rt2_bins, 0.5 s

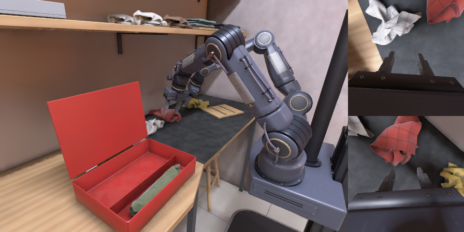R 612 -125 115, 44 0 -90, 51 -82 26, 51. L 577 83 121, 28 3 -96, -44 -88 -16, 52. Base. Camera 57 845 471, 51 -77 -38, -83 -56 2

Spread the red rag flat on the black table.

0 145 127 116 90 116 191 164 127 116 119 147 135 76 161 128 128 128
